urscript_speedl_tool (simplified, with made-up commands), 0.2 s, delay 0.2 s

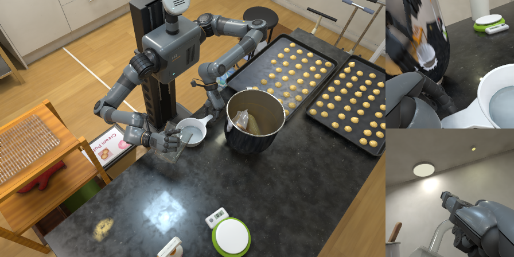R -12 908 540, 97 21 9, 21 -66 -72, 0, tips 68 95 79, 25 41 60, 6 42 55, -14 42 49. L 106 1050 760, -24 94 -24, -72 0 70, 14, tips 17 -25 123, 25 -67 125, 6 -45 64, -14 -43 56. Camera 1111, 2 83 55, 100 -2 0

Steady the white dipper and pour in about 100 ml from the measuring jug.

right: speedl(in_tool([0.000, 0.000, 0.000, 0.00, 0.00, 0.00]), a=5)
right: rq_move(255)
right: set_thumb([0.000, 0.000, 0.000])
right: set_index([0.000, 0.000, 0.000])
right: set_middle([0.000, 0.000, 0.000])
right: set_ring([0.000, 0.000, 0.000])
left: speedl(in_tool([0.000, 0.000, 0.000, 0.00, 0.00, 0.00]), a=5)
left: rq_move(255)
left: set_thumb([0.000, 0.000, 0.000])
left: set_index([0.000, 0.000, 0.000])
left: set_middle([0.000, 0.000, 0.000])
left: set_ring([0.000, 0.000, 0.000])
